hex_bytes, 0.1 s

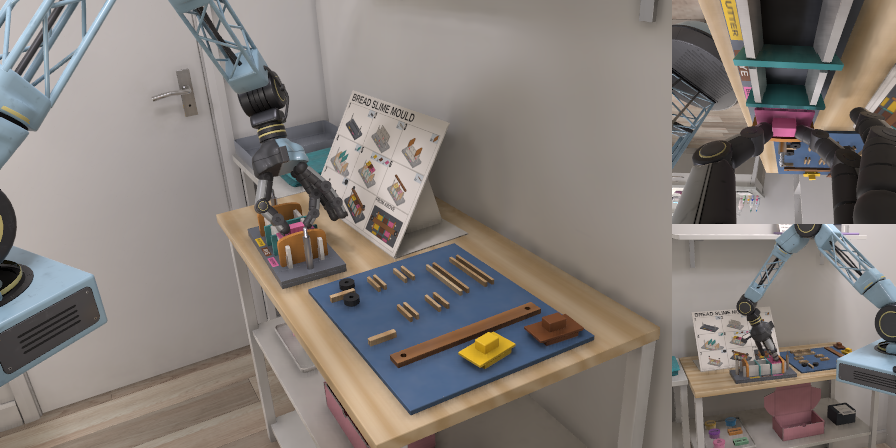R -143 535 1195, 16 90 -41, 93 0 36, 27, tips 0 -26 175, 30 94 176, 0 24 178, -30 95 176. Camera 633, -4 42 91, 99 11 0

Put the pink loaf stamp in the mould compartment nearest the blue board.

7F57FC800800800800D05800800800800800800800800800800800800
